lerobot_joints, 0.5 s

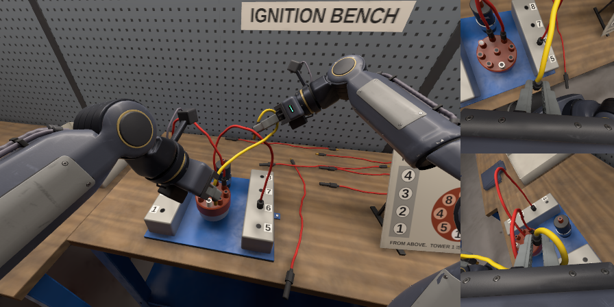R joints 2 20 22 64 17 77 -38, 516 -76 1181, 20 75 -64, 83 -48 -30, 14. L joints 32 -18 57 100 13 70 -11, 327 42 1131, 32 -43 -85, -56 -80 19, 14. Torso joints 405. Base. Camera 59 0 1434, 80 1 -60, 1 -100 0
{"right_j1.pos": 2.3, "right_j2.pos": 19.9, "right_j3.pos": 21.8, "right_j4.pos": 63.8, "right_j5.pos": 16.9, "right_j6.pos": 77.4, "right_j7.pos": -38.2, "right_grip.pos": 12, "left_j1.pos": 31.6, "left_j2.pos": -18.1, "left_j3.pos": 57.4, "left_j4.pos": 100.1, "left_j5.pos": 13.4, "left_j6.pos": 70.2, "left_j7.pos": -10.7, "left_grip.pos": 12, "t1.pos": 405.4, "forward.pos": 0.0, "left.pos": 0.0, "turn_left.pos": 0.0}

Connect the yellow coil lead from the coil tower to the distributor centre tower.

{"right_j1.pos": -5.1, "right_j2.pos": 28.7, "right_j3.pos": 21.0, "right_j4.pos": 68.4, "right_j5.pos": 5.2, "right_j6.pos": 56.8, "right_j7.pos": -45.8, "right_grip.pos": 0, "left_j1.pos": 33.8, "left_j2.pos": -6.5, "left_j3.pos": 56.2, "left_j4.pos": 100.6, "left_j5.pos": 1.2, "left_j6.pos": 55.7, "left_j7.pos": -22.0, "left_grip.pos": 0, "t1.pos": 405.2, "forward.pos": 0.0, "left.pos": 0.0, "turn_left.pos": 0.0}
